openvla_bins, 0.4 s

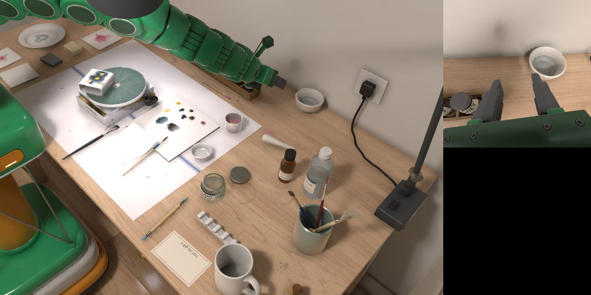R 161 -201 1201, 59 11 80, 72 38 -58, 46. Camera 1600, 2 -67 -74

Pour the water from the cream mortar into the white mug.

130 127 130 128 127 126 125
